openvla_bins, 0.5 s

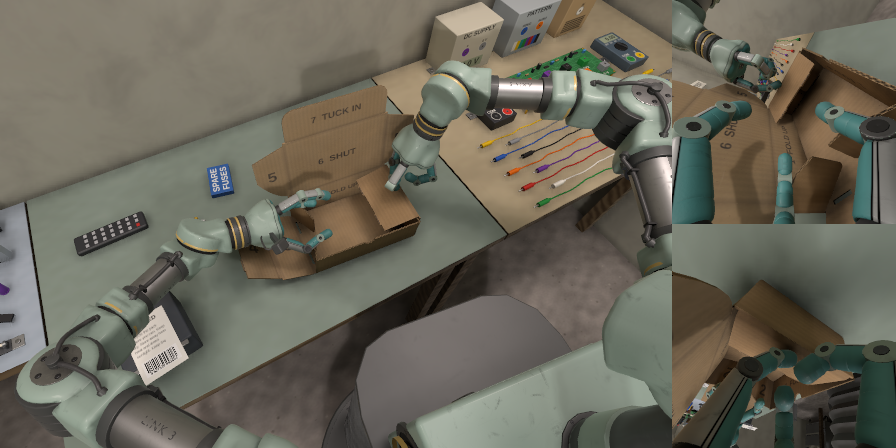R 125 -84 846, -29 60 75, 46 77 -44, 14, tips 0 7 141, 17 10 108, -16 10 108. L -33 -25 787, 89 -25 38, 27 96 0, 76, tips 0 45 147, 40 -23 147, -41 -22 147. Base. Camera 763, 1 -52 -85

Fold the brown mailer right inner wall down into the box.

129 133 138 143 154 113 41 128 123 130 128 128 128 128 128 128 128 128 128 128 128 128 144 128 129 128 128 128 128 129 127 128 128 128 128
